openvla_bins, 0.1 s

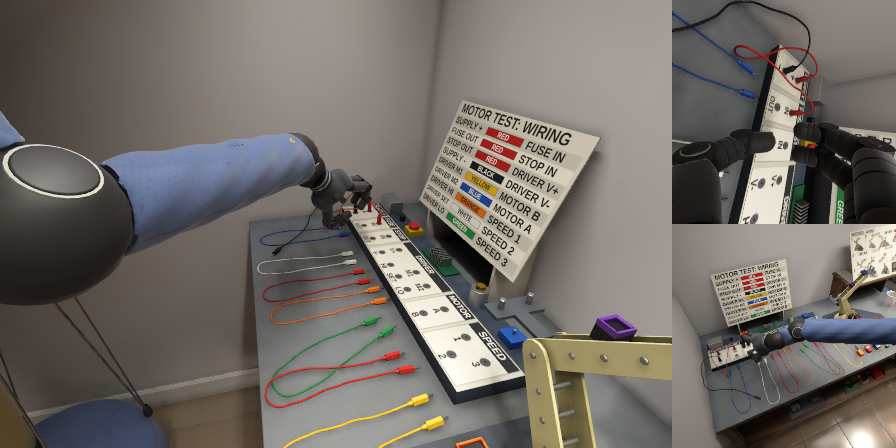R 49 -38 954, 47 34 82, 65 -75 -6, 19, tips 0 -21 158, 15 20 160, -15 20 160. Base. Camera 538, 0 -88 -47

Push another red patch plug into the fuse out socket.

129 136 120 110 115 119 32 128 128 128 128 128 128 128 128 128 128 128 128
